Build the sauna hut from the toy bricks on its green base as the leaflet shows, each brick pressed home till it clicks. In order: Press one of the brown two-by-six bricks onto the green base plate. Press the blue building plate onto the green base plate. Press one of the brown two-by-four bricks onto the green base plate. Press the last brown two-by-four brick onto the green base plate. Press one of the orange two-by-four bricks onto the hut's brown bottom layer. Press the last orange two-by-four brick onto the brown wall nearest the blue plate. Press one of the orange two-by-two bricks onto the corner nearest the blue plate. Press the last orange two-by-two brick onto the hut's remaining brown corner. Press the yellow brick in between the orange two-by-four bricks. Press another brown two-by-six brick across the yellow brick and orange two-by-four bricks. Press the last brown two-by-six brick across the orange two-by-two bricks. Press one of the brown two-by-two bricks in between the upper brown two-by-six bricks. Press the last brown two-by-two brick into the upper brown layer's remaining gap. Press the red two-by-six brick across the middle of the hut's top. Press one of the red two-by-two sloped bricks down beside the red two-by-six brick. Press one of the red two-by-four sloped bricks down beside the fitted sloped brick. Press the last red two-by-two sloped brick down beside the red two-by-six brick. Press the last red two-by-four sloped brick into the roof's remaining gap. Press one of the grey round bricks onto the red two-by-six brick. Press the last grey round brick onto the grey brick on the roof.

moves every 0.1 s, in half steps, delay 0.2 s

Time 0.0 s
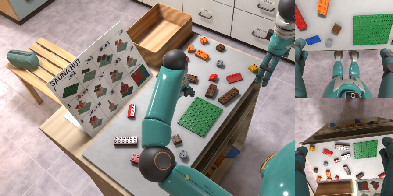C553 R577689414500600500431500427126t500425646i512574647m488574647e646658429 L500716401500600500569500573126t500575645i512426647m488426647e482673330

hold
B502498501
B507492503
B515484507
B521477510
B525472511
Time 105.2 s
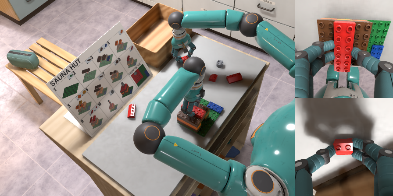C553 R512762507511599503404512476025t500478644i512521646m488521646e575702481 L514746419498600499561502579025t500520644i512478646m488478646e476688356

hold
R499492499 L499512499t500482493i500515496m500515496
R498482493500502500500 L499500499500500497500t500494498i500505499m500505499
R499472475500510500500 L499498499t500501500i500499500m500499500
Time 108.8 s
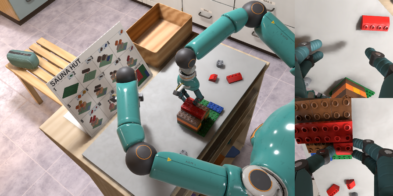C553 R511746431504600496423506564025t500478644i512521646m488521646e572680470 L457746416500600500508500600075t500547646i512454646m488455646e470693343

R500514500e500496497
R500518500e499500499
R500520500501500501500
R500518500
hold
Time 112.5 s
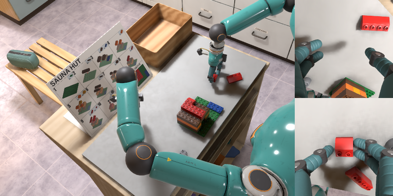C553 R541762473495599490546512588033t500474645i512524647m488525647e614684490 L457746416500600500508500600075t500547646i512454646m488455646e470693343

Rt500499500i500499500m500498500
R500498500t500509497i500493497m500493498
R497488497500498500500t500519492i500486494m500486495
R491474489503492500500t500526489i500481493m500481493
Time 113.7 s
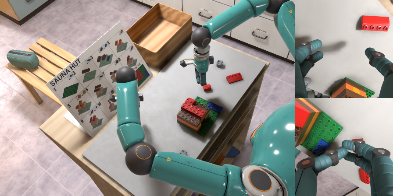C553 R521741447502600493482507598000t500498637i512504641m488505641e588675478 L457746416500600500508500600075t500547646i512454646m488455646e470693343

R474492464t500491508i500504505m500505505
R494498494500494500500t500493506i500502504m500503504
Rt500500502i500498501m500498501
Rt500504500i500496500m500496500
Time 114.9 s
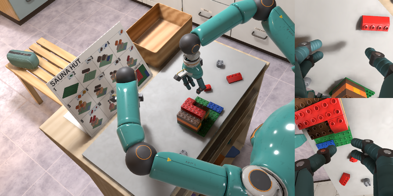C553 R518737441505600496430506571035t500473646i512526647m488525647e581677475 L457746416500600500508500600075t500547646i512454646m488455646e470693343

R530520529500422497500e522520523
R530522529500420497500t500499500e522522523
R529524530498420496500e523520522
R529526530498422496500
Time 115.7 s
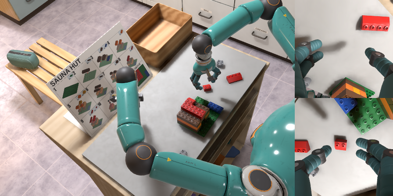C553 R531749454509599505408510463043t500469646i512529647m488530647e590686485 L457746416500600500508500600075t500547646i512454646m488455646e470693343

R507508507500482497500
R501502501
hold
hold
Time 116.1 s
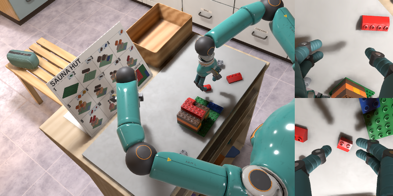C553 R533751456510599506416512448043t500469646i512529647m488530647e592688486 L457746416500600500508500600075t500547646i512454646m488455646e470693343

R511496505500504500500t500495500i500506500m500505500
R526494513499508501500t500486500i500514500m500514500e531490508
R547490523499516501500t500485500i500516500m500515500
R566488529499522501500
R577494535500524500500
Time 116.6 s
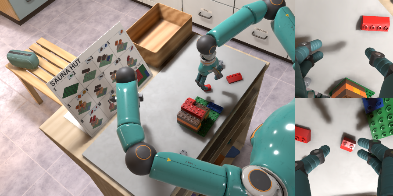C553 R537751458510599506413511452060t500460646i512538647m488538647e599687488 L457746416500600500508500600075t500547646i512454646m488455646e470693343

R583502537500526500500
R577514535500524500500
R565522531500520500500
R546524521500514500500
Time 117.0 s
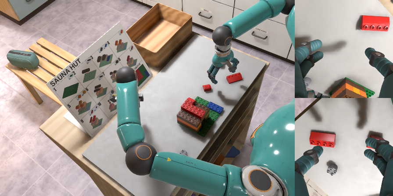C553 R554750465509599503406510469075t500453646i512546647m488545647e619688492 L457746416500600500508500600075t500547646i512454646m488455646e470693343

R527522512500508500500
R511512505499504499500
hold
hold
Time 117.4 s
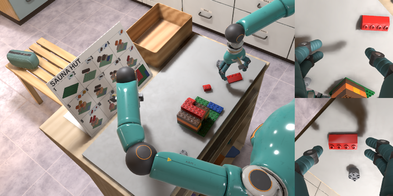C553 R563755469510600502403510478075t500453646i512546647m488545647e627690492 L457746416500600500508500600075t500547646i512454646m488455646e470693343

R500500500
R500502500
R501516501
R502528504501502501500t500502500i500498500m500498500e500502500
R502530504t500503500
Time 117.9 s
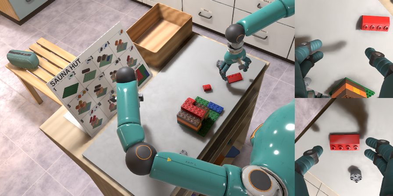C553 R563756469510599502403510478075t500453646i512546647m488545647e627691492 L457746416500600500508500600075t500547646i512454646m488455646e470693343

R501522501m500497500
R500516500t500505500i500496500m500495500
R500510500i500496500
Rt500505500i500496500m500495500
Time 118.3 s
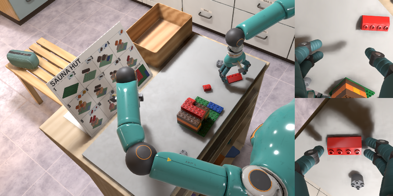C553 R564761470509600503403510479070t500456646i512544647m488543647e627692493 L457746416500600500508500600075t500547646i512454646m488455646e470693343

Rt500505500i500495500m500495500
Rt500505500i500495500m500495500
Rt500499500i500495500m500500499
R499498499t500502499i500499499m500498499
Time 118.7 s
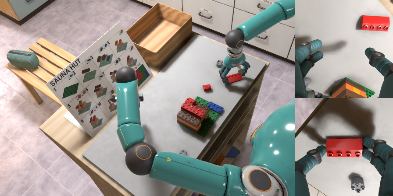C553 R564762470509600503403510479061t500461646i512539647m488539647e627692493 L457746416500600500508500600075t500547646i512454646m488455646e470693343

R499488499t500507499i500497499m500496499
R497478497500496500500t500511498i500495499m500493499
R488468486497480500500t500510499i500494500
R477462472496462502500t500510499i500493499m500492499
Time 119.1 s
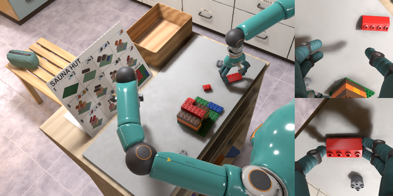C553 R563760470509600503403510478060t500461645i512539647m488539646e627691492 L457746416500600500508500600075t500547646i512454646m488455646e470693343

R464466460496444502500
R455472452496432502500
R452474449496430504500e443484493
R453474448496428504500e447482492
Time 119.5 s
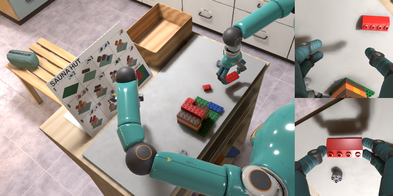C553 R556752461507600503419507441059t500462645i512538646m488539646e618689492 L457746416500600500508500600075t500547646i512454646m488455646e470693343

R455474446496426504500
R453476448497426503500
R452474449499428504500
R453474448500428503500e440492482
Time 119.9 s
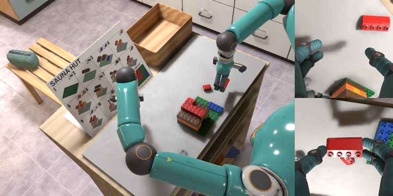C553 R545746450502600503463504407059t500462645i512538646m488539646e605686490 L457746416500600500508500600075t500547646i512454646m488455646e470693343

R455474449502426504500e440490476
R455476449502428504500e446490476
R453476448502428504500e441494472
R453476448503428503500e441494469
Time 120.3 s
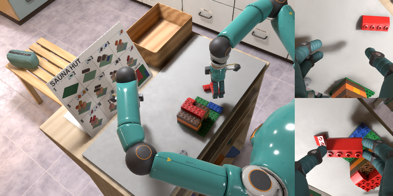C553 R534741438497600504518505402059t500462645i512538646m488539646e591684485 L457746416500600500508500600075t500547646i512454646m488455646e470693343

R453484448503428503500
R458492452504432504500
R466500463504448504500
R477504475504464501500
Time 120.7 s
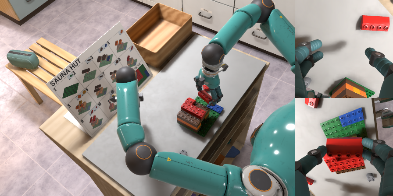C553 R524737427493600504566508426059t500462645i512538646m488539646e579684478 L457746416500600500508500600075t500547646i512454646m488455646e470693343

R488508489501482501500
R498510496
R501508501
hold
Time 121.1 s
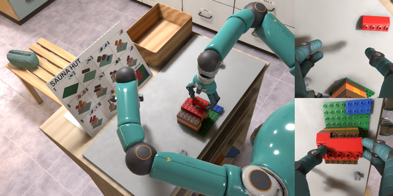C553 R521738423491599505578510438059t500462645i512538646m488539646e575686476 L457746416500600500508500600075t500547646i512454646m488455646e470693343

R500500500
hold
R500500500
R503508500506500508500
R504518498509500517500
R504518498509500517500e506494500
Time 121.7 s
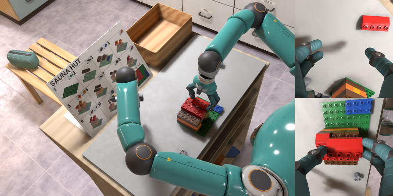C553 R521739423490599505577511438059t500462645i512538646m488539646e575686476 L457746416500600500508500600075t500547646i512454646m488455646e470693343

R503516497510500512500e503492500
R500512497e497498497
R497510497501500501500e494504497
R499510499e497504500
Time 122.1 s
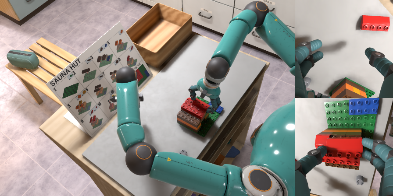C553 R521743423479597513576524439059t500462645i512538646m488539646e576685476 L457746416500600500508500600075t500547646i512454646m488455646e470693343

R499506499
R500504500
hold
hold
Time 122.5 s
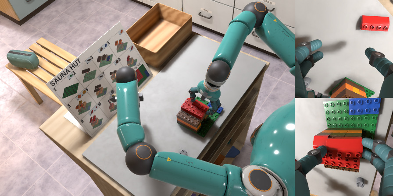C553 R521744423479597513576525439059t500462645i512538646m488538646e575686476 L457746416500600500508500600075t500547646i512454646m488455646e470693343

R499498501
R499496501
R499498501
hold
R499502501
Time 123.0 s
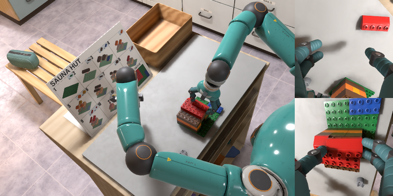C553 R521744423479597513576524439059t500462645i512538646m488538646e575686476 L457746416500600500508500600075t500547646i512454646m488455646e470693343

R499504501
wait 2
R500500500t500507499i500495500m500494500
Rt500502500i500498500m500498500
R500498500t500499500i500501500m500501500
R500494500499500499500t500498500i500502500m500502500
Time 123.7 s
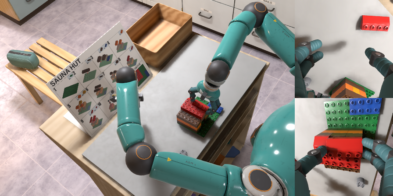C553 R521744423479597513576524439060t500461645i512539646m488539647e575686476 L457746416500600500508500600075t500547646i512454646m488455646e470693343

R499480501494500489500t500497500i500503500m500503500
R500468500488500478500t500496500i500504500m500504500
R515472487484500474500i500503500m500502500
R532482475484500474500
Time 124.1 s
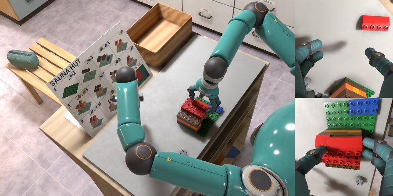C553 R521740423488599508577515438066t500458646i512542646m488542646e575685476 L457746416500600500508500600075t500547646i512454646m488455646e470693343

R537494472491500483500
R533506474m500501500
R521520484e500500500
R507528496e499506501
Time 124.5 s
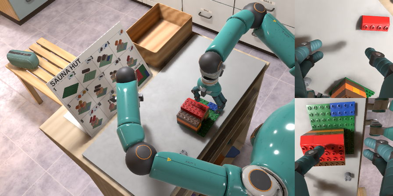C553 R528739417500600500578501438069t500456645i512543646m488543646e574686475 L457746416500600500508500600075t500547646i512454646m488455646e470693343

R500518500
hold
Rt500499500
R500502500499500499500
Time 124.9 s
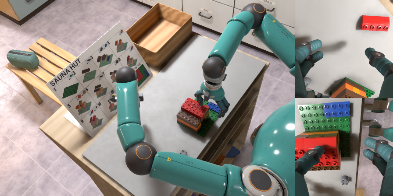C553 R529742417500600501578501438070t500456645i512543646m488543646e574686475 L457746416500600500508500600075t500547646i512454646m488455646e470693343

hold
R499504501
R500512500
R500520500
R500528500
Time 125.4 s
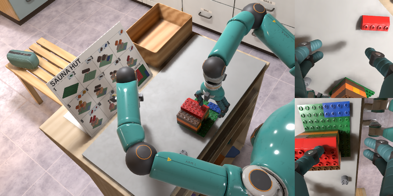C553 R529742417499600500578501437070t500456645i512543646m488543646e574686476 L457746416500600500508500600075t500547646i512454646m488455646e470693343

R500532500
R499530501t500500501
Rt500499502
hold
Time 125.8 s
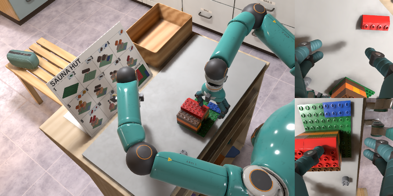C553 R529744417496600502578504437070t500456644i512543646m488543646e574687476 L458745416500600500508500600075t500547646i512454646m488455646e470693343

Rt500499503
hold
R500528500
R500532500t500498502
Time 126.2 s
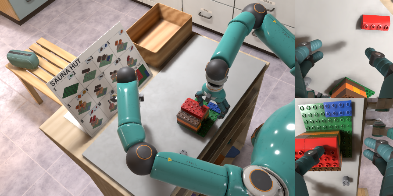C553 R529743417496600503577505437069t500456645i512543646m488543646e574687476 L458746416500600500508500600075t500547646i512454646m488455646e470693343

hold
R497534500
hold
Rt500498502
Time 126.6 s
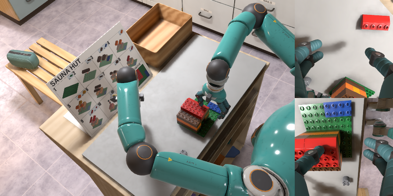C553 R529744417495600503577506437070t500456645i512543646m488543646e574687476 L458745416500600500508500600075t500547646i512454646m488455646e470693343

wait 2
R499514501
R499496501
R496486502t500498501
R497480503t500500499i500496500m500496500
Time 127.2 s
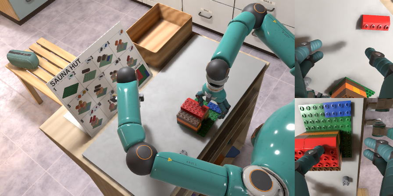C553 R530743417497600502578503437070t500456647i512543646m488543646e574687476 L457746416500600500508500600075t500547646i512454646m488455646e470693343

R502480510497492497500t500508499i500488500m500488500
R502484527499484501500t500509499i500488500m500488500e522494512
R502498559500470503500t500511499i500495500m500495500e543506533
R505510590500454506500t500505499i500495500m500495500
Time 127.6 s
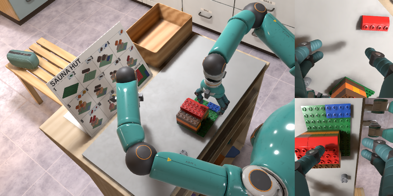C553 R529739419499600500582501442056t500461646i512534647m488534647e576686477 L457745416500600500508500600075t500547646i512454646m488455646e470693343

R507528609500442508500t500505500i500497500
R507542612500440508500t500505499i500495499m500495499
R507552609503442508500t500503500i500499500m500499500
R506554599503446508500t500506499i500495499m500495499
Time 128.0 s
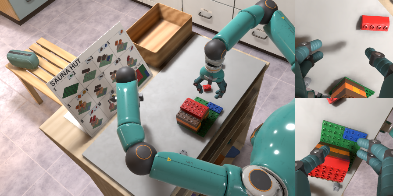C553 R531744442493600499597506479044t500468645i512530646m488530646e592694488 L457746416500600500508500600075t500547646i512454646m488455646e470693343

R505550576503458506500t500500501i500501500m500501500e553528520
R503538549504472504500t500499500e536516512
R501520523i500502501m500502501e513508504
hold
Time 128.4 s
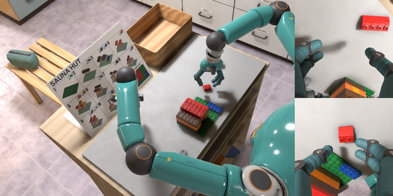C553 R532755459489599499599511510041t500471646i512529646m488529646e604701494 L457746416500600500508500600075t500547646i512454646m488455646e470693343

R500500500500500500500t500499500
hold
hold
R500514500500498500500
R500528500i500499500m500499500
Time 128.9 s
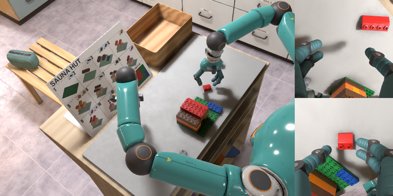C553 R532756460489599499599511512043t500469645i512530647m488530647e605702494 L457745416500600500508500600075t500547646i512454646m488455646e470693343

R500530500499498501500t500504499i500496499m500496499
R500524500t500503500i500496500m500496500
R500516500t500504500i500495500m500495500
R501510499t500504500i500495500m500495500
